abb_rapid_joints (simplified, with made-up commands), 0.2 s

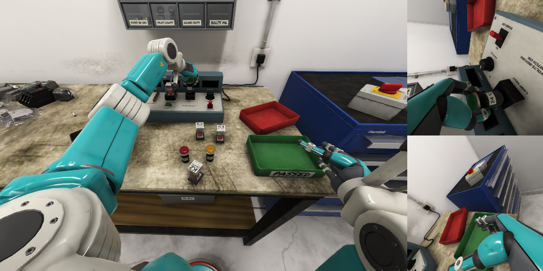R joints 30 -7 -22 142 -2 -97 107, 358 -7 1046, 56 82 -14, 73 -56 -39, 63, tips 10 -8 81, 14 69 82, 3 70 83, -8 70 80, -19 69 68. L joints 84 53 -43 48 -112 63 119, 482 398 1016, 33 46 -82, -82 57 -2, 14, tips 11 -17 82, 16 -43 83, 4 -40 82, -6 -28 37, -14 -27 33. Torso joints 332. Camera 110 52 1226, 58 44 -69, 60 -80 0
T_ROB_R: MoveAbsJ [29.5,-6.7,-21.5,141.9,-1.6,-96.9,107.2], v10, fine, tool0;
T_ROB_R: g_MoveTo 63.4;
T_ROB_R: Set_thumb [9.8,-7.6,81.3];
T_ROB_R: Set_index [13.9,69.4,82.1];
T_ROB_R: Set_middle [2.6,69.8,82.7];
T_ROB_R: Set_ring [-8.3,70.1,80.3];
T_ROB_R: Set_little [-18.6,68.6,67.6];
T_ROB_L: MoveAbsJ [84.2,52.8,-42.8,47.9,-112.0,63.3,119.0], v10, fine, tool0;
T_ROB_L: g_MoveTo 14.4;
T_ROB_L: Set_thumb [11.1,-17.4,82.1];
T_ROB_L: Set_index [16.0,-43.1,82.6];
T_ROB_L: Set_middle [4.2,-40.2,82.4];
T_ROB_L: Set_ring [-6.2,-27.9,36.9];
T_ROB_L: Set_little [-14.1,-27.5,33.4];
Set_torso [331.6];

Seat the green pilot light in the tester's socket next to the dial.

T_ROB_L: MoveAbsJ [84.3,52.6,-42.7,47.4,-111.7,63.4,118.8], v10, fine, tool0;
T_ROB_L: g_MoveTo 0.1;
T_ROB_L: Set_thumb [13.2,-31.3,77.2];
T_ROB_L: Set_index [14.2,-32.2,78.8];
T_ROB_L: Set_middle [4.0,-36.8,81.0];
T_ROB_L: Set_ring [-6.3,-27.6,37.1];
T_ROB_L: Set_little [-13.8,-27.5,33.4];
